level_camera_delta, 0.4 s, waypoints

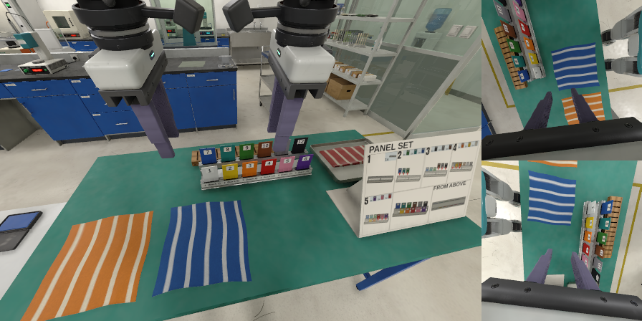R 74 195 293, -2 99 13, -9 -13 99, 46. L -141 195 273, -1 99 14, 9 14 -99, 46. Base. Head -5 42. Camera 551, 0 67 74, 100 0 0

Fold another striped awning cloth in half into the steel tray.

R500500500500500500500 L501500501500500500500 B500500558
